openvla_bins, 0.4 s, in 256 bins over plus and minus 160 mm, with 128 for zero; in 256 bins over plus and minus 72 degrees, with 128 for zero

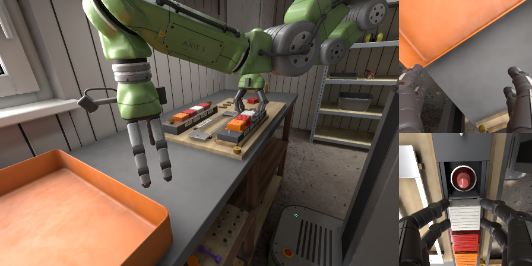R 202 -85 731, 1 95 32, 83 17 -53, 46, tips 19 -32 146, 18 30 146, -18 31 147, -18 -32 146. L -101 47 369, 6 91 40, -38 -35 85, 126, tips 18 74 147, 18 -74 147, -18 -74 147, -18 74 147. Base. Camera 1152, -6 -91 -40

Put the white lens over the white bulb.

128 122 125 128 128 128 108 128 124 128 128 131 128 128 131 128 128 124 128 128 128 128 128 128 128 255 128 128 128 128 128 128 128 128 128 128 128 128 128 128 128
